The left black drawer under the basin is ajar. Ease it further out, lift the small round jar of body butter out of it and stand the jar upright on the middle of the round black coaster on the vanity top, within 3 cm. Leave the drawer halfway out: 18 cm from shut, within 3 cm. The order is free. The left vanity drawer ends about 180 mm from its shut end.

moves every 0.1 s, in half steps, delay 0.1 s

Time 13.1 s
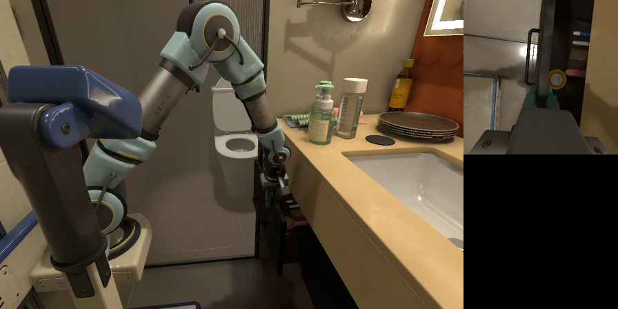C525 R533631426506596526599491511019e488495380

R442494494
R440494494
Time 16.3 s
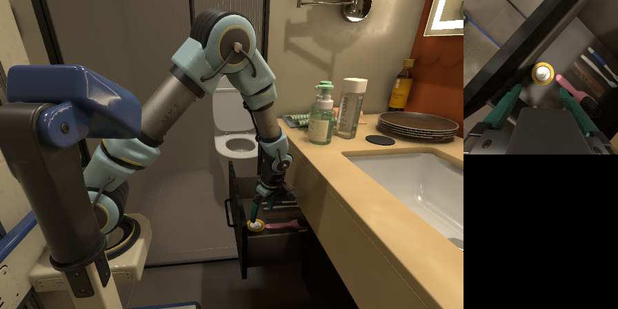C525 R525637421489597521573493569080e496500374

R498498500
hold
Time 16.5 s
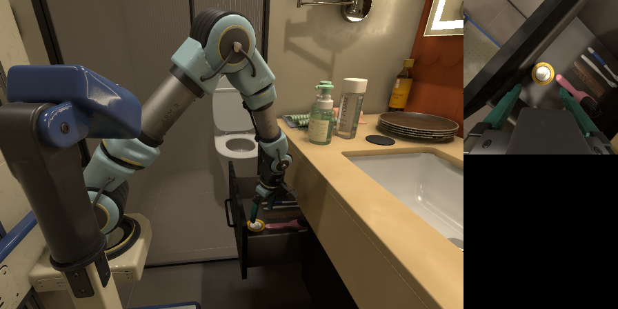C525 R525637421489597521572493569080e496500374

R500510504500502502500
R495528512502504502500
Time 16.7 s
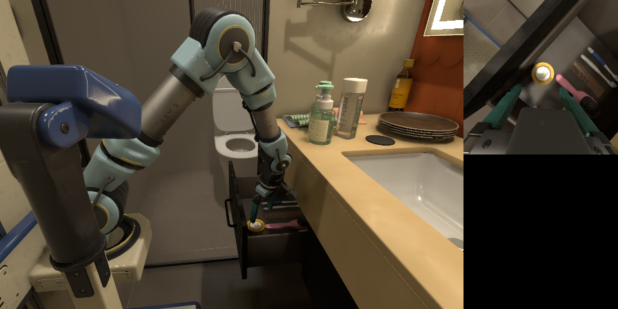C525 R525638422489597521573493568080e497501374

R493548518504506504500
R493560520506504504500
